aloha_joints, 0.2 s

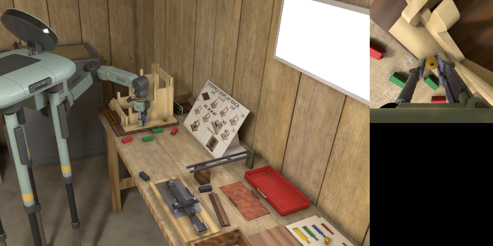R joints -12 100 82 115 83 98 157, 551 -305 60, 11 6 -99, 98 15 12, 28. Torso joints 610. Base. Camera -982 -1281 1051, 80 37 -48, 44 -90 4
[-0.202, 1.753, 1.430, 2.005, 1.443, 1.709, 2.745, 0.23, 0.610, 0.000, 0.000, 0.000]

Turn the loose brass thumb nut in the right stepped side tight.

[-0.202, 1.769, 1.439, 2.001, 1.437, 1.699, 2.495, 0.36, 0.610, 0.000, 0.000, 0.000]
